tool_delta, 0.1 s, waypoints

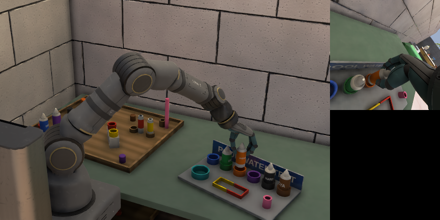R 257 735 1232, 0 100 -1, 100 0 2, 25, tips 13 21 104, 20 58 105, 6 58 105. Base. Camera 1692, 1 44 90, 100 -2 0

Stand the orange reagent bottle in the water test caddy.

R500500508500500500485t500509497i499496499m500494498 B500500500
